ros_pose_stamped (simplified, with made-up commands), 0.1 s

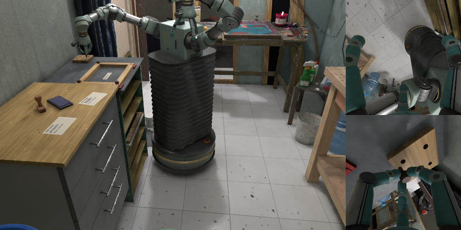R 564 -395 994, -10 -36 -93, -25 -89 38, 17, tips 0 -14 143, 16 6 145, -17 7 145. L 274 359 1210, 0 0 -100, 68 -74 0, 142, tips 0 82 147, 71 -41 147, -71 -41 147. Base. Camera 1270 1497 1599, -53 -68 -51, -78 62 -2
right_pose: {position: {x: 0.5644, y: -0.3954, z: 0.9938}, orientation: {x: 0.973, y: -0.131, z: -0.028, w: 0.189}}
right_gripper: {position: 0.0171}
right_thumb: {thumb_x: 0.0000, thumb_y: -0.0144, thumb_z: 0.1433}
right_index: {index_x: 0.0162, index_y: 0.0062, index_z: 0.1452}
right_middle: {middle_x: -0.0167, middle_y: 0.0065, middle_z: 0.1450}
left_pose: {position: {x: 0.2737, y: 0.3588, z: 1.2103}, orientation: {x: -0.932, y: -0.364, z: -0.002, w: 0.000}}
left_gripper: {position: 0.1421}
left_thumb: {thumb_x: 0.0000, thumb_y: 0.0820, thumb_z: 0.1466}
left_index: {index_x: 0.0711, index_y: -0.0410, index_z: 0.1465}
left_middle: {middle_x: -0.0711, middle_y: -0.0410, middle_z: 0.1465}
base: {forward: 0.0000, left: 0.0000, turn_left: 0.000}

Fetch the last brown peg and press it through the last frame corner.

right_pose: {position: {x: 0.5729, y: -0.4006, z: 0.9863}, orientation: {x: 0.959, y: -0.129, z: -0.037, w: 0.249}}
right_gripper: {position: 0.0020}
right_thumb: {thumb_x: 0.0000, thumb_y: -0.0143, thumb_z: 0.1433}
right_index: {index_x: 0.0080, index_y: 0.0044, index_z: 0.1420}
right_middle: {middle_x: -0.0086, middle_y: 0.0054, middle_z: 0.1419}
left_pose: {position: {x: 0.2737, y: 0.3590, z: 1.2101}, orientation: {x: -0.932, y: -0.364, z: -0.001, w: 0.000}}
